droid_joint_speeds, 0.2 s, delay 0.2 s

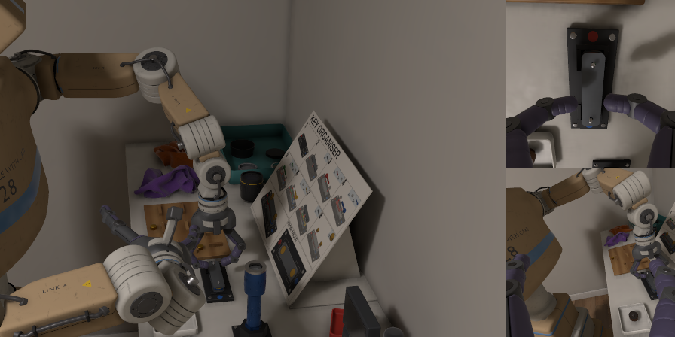R joints 78 51 -66 83 -56 70 154, 385 -163 1131, -29 95 -7, 91 26 -33, 126, tips 0 -74 146, 0 74 147. L joints 100 3 -118 71 -65 15 -2, 458 120 858, 3 0 -100, 95 32 3, 25, tips 0 21 130, 0 -20 131. Torso joints 489. Base. Camera 587 -1134 1716, -4 90 -44, 100 6 3

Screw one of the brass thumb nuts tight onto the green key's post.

[0.01, 0.00, -0.01, -0.01, 0.00, 0.01, -0.01, 0.00, 0.000, 0.000, 0.000, 0.000, 0.000, 0.000, -0.18, 0.64, 0.37, 1.12, -0.16, -1.05, 2.24, 0.80, 0.000, 0.000, 0.000, 0.000, 0.000, 0.000, 0.000, 0.000, 0.000, 0.00]
